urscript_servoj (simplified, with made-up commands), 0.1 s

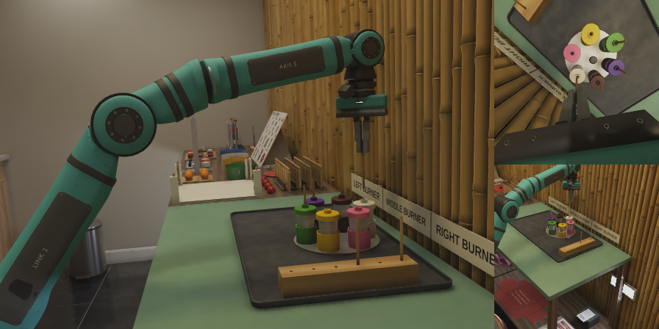R joints -31 30 51 0 98 -48, 812 455 1029, 0 0 -100, -98 18 0, 4. Base. Camera 806 -617 1168, -25 96 -15, 97 24 -6
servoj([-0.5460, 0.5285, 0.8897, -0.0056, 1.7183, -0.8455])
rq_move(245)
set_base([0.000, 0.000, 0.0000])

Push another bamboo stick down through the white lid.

servoj([-0.5513, 0.5383, 0.8808, -0.0055, 1.7196, -0.8464])
rq_move(254)
set_base([0.000, 0.000, 0.0002])
